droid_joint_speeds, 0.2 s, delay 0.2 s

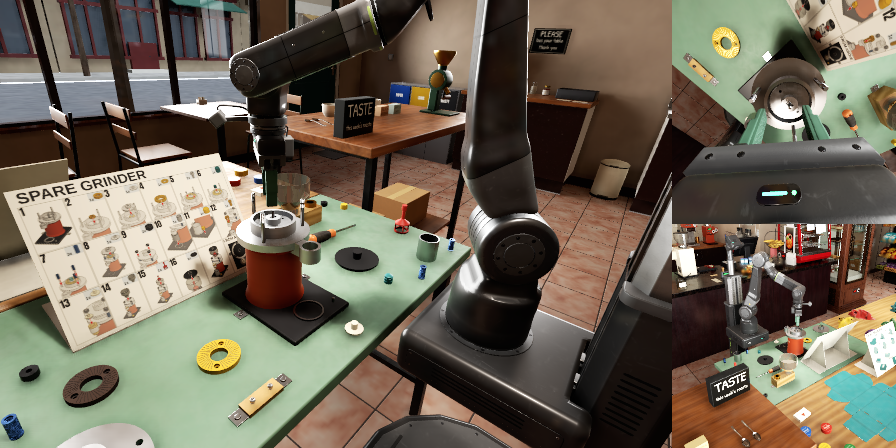R joints -30 23 90 0 67 -26, 470 164 251, 0 0 -100, 83 -56 0, 51. Torso joints 408. Base. Camera -53 606 515, 56 -71 -43, -77 -64 5

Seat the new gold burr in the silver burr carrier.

[-0.43, 0.23, 0.05, 0.03, -0.30, 0.62, 0.53, 0.000, 0.000, 0.000, 0.00]
